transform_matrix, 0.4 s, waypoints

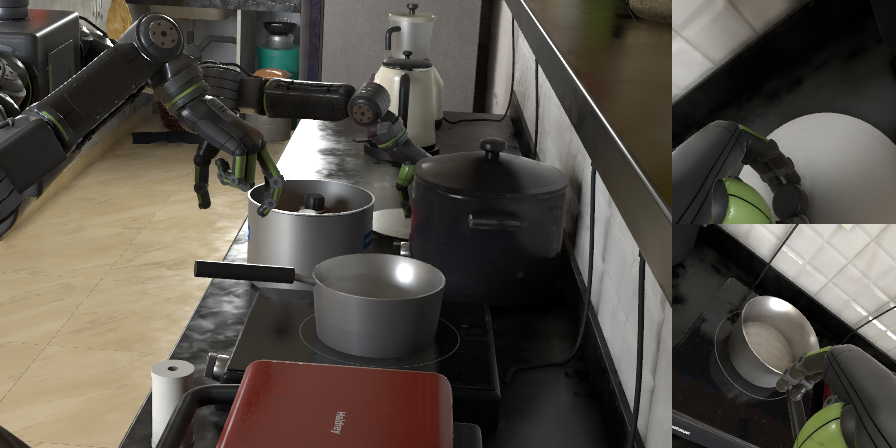R 396 -324 227, 0 0 -100, 98 -19 0, 63, tips 15 8 124, 23 86 126, 6 86 125, -10 40 66, -21 39 59. L 688 284 42, 0 0 -100, -100 -10 0, 23, tips 15 -25 124, 25 -62 125, 6 -64 125, -10 -43 56, -22 -42 51. Base. Camera 514 -1697 635, 1 95 -30, 100 0 4
right matrix: 0.188 0.982 0.004 0.396 0.982 -0.188 -0.004 -0.324 -0.003 0.004 -1.000 0.227; gripper: 0.063; thumb: 0.015 0.008 0.124; index: 0.023 0.086 0.126; middle: 0.006 0.086 0.125; ring: -0.010 0.040 0.066; little: -0.021 0.039 0.059
left matrix: 0.098 -0.995 -0.001 0.688 -0.995 -0.098 -0.001 0.284 0.001 0.001 -1.000 0.042; gripper: 0.023; thumb: 0.015 -0.025 0.124; index: 0.025 -0.062 0.125; middle: 0.006 -0.064 0.125; ring: -0.010 -0.043 0.056; little: -0.022 -0.042 0.051
base: 0.000 0.000 0.000

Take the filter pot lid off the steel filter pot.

right matrix: 0.188 0.982 0.004 0.396 0.982 -0.188 -0.003 -0.324 -0.002 0.005 -1.000 0.227; gripper: 0.064; thumb: 0.015 0.007 0.124; middle: 0.006 0.087 0.125; ring: -0.010 0.040 0.067
left matrix: 0.098 -0.995 -0.001 0.688 -0.995 -0.098 -0.001 0.284 0.001 0.001 -1.000 0.036; gripper: 0.008; thumb: 0.018 -0.054 0.114; index: 0.022 -0.048 0.120; middle: 0.006 -0.050 0.119; ring: -0.011 -0.043 0.056; little: -0.021 -0.041 0.052
